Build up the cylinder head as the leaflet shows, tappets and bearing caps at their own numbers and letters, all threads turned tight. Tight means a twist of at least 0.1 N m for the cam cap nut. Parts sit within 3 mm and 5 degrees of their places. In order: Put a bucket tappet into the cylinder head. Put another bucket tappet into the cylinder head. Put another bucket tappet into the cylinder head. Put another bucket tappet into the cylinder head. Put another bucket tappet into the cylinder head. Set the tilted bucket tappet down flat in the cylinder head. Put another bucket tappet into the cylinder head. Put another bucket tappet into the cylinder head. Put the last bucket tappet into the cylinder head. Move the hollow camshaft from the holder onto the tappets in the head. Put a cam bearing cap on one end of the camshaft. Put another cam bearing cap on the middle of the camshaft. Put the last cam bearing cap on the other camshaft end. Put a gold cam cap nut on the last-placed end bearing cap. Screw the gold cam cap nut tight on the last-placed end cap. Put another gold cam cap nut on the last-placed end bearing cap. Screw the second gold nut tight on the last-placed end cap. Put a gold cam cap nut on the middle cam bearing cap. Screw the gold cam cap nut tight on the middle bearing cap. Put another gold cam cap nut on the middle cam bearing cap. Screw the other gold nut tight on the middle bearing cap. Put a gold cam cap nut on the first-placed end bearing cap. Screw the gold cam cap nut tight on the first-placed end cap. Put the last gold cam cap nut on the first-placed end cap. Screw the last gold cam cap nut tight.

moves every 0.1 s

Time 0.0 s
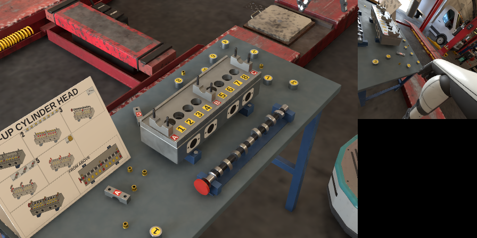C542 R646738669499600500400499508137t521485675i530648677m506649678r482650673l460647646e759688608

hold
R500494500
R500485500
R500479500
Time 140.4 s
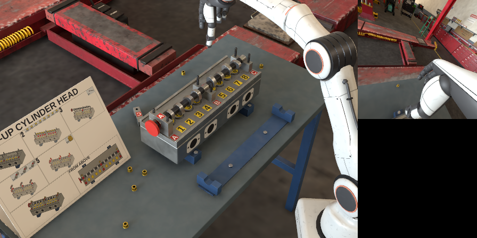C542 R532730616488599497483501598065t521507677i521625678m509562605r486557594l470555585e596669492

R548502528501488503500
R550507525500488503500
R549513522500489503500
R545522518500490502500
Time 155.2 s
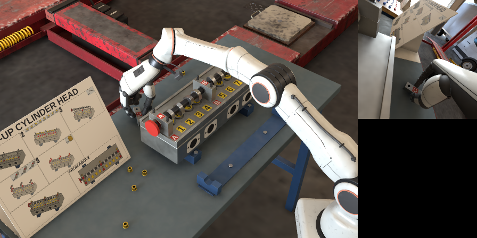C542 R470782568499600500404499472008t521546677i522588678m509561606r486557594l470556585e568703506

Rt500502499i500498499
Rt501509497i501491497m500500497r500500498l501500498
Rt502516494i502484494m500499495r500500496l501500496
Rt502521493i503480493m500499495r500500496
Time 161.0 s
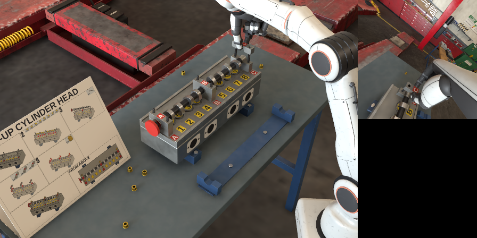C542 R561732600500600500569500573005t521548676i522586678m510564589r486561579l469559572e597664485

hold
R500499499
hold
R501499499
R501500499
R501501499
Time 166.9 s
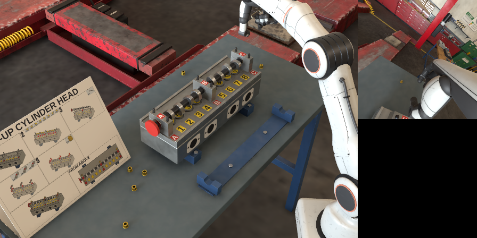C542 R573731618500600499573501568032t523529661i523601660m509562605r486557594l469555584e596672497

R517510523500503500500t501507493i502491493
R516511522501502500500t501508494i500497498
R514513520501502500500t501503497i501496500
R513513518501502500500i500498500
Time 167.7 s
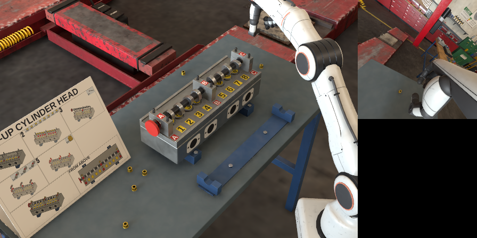C542 R584744634500600499577501564019t524538654i524593656m509562605r486557594l470555584e597687512

R508521511501501500500t499500500i500499500m499500500r499500500l501500500
R507522510501501500500t500502500i500498500m500500499r500500499l500500499
R506523508t500500501i499502501m500500502r500500502l500500501
R506525507501501500500r500500501
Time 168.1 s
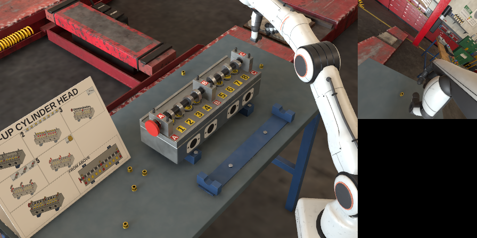C542 R587754639500600499578501563016t524540655i524593656m509562605r486557593l470555584e597691516

R505528505
R503529504i500501500
R502530502
R502529501
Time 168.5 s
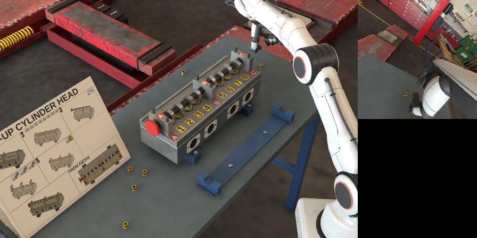C542 R588768641500600500578500562017t524539655i524594656m509562605r486557594l470555584e597694518

R501528500
R501527500500501500500
R501523499
R501519499
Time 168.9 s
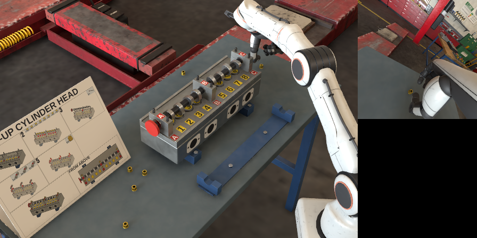C542 R589778641500600499579501562018t524539655i524594656m509562605r486557594l470555584e597697519

R500515499
R500514499
R500508499
R500502499
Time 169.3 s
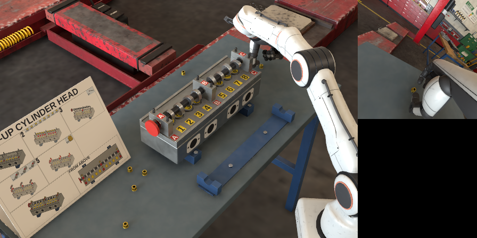C542 R589784641500600499579500562018t524539655i524594656m509562605r486557594l470555584e597699520

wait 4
R500499500
hold
hold
hold
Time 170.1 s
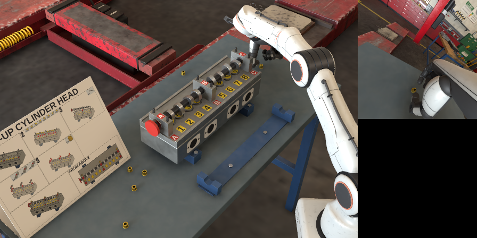C542 R589784641500600500579500562018t524539655i524594656m509562605r486557594l470555584e597699520

R502504500t500505500i500495500
R503509501501500501500
R503511501i500495500
R502510500i501495500
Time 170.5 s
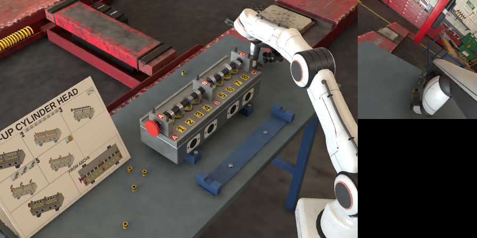C542 R589788642499600500579501562010t524544655i525589657m509562605r486557594l470555584e597700521

R501508499t501501500i501495500
R500506499t500502500i500495500
R500502499t500503500i500495500
Rt500504500i501495500
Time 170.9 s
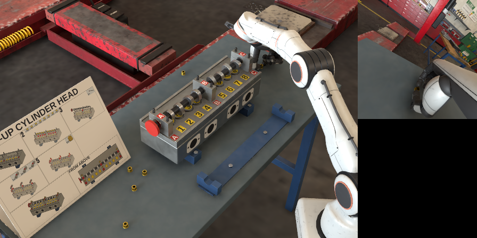C542 R589790642499600500579501562004t524547655i525583657m509562605r486557594l470555584e597701521

Rt500504500i501495500
Rt500504500i500495500
Rt500500499i500499499
Rt501502498i501497498m500500498r500500498l500500498
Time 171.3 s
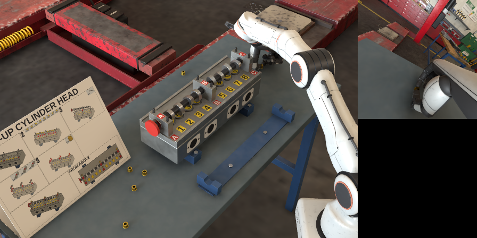C542 R589790642499600500579501562002t524548655i526580657m509562605r486557594l470555584e597701521

Rt501505497i501495497m500499495r500500496l501501496
Rr500500496
Rt501507498i501494498m500500495r500500496l501501496
Rm500500495r500500496l501501497
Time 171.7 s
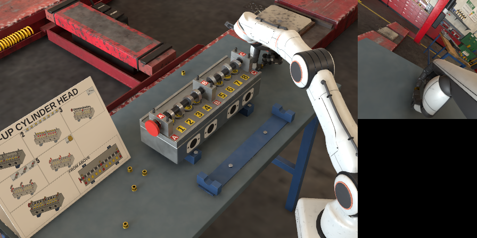C542 R589790642499600500579501562000t524549655i526580657m509561599r486557588l470557579e597701521

R500497499m500500496r500501496l501501497
R500486498500499500500m500500496r500501496l500501497
R499472497i500494497m500500496r500501496l500501497
R496459494500497500500m500500496r499501496l500501497
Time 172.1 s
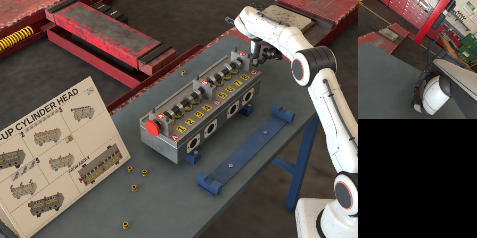C542 R589783641499600501578500563000t524549655i526580657m509561593r486558583l470558575e597698520

R492453491500495500500m500501497r499501497l500501497
R489452487500493500500
R486454482500491500500m500502498r500502498
R482455478500489500500
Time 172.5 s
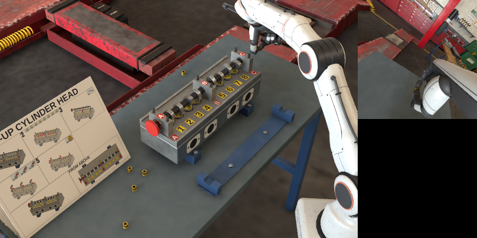C542 R583763635499600501570500572001t524549655i526580657m509563590r486560580l469559573e598686512

R479456475499487500500
R476459472499485500500
R474461470500484500500
R474464467499483500500
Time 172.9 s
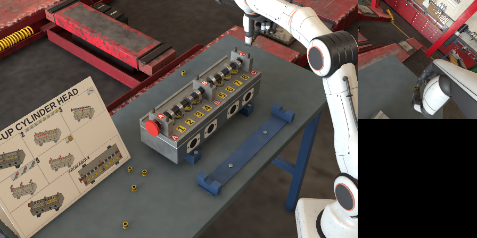C542 R573745623499600501552499586002t524549655i526580657m509564589r486560580l469559573e600672498

R473466466499482500500
R473470468499483500500
R474476470499484501500
R479487474499486501500
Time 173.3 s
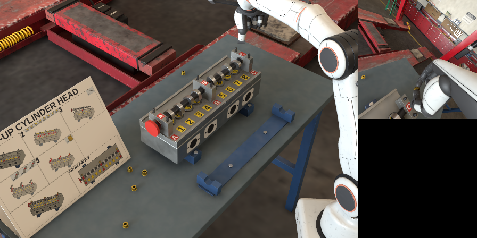C542 R562735611500600500531500595002t524549655i526580657m509564589r486560580l469559573e602663485

R484497480500490501500
R490508487499494501500
R495513493499496500500
R498511497
